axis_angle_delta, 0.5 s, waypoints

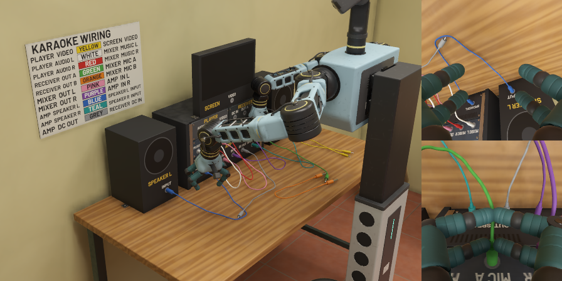R 487 -49 134, 6 0 -100, 0 100 0, 0, tips 19 -4 110, 19 7 111, -19 9 107, -19 -9 107. L 289 486 192, 26 -16 -95, 50 87 0, 57, tips 19 36 119, 19 -37 119, -19 -37 119, -19 37 119. Base. Camera -711 1559 1015, 61 -67 -41, -74 -67 -1

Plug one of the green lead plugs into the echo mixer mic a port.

right position: -0.3 0.0 0.5; rotation: -0.13 0.98 -0.15 0.2; gripper: 3.4; thumb: 0.0 -2.2 -0.1; index: 0.0 1.8 -0.1; middle: 0.0 1.7 0.2; ring: 0.0 -1.6 0.2
left position: 0.0 0.0 0.0; rotation: -0.01 -1.00 0.05 0.1; thumb: 0.0 0.1 0.0; index: 0.0 0.0 0.0; middle: 0.0 0.0 0.0; ring: 0.0 0.0 0.0
base: 0.0 0.0 0.0
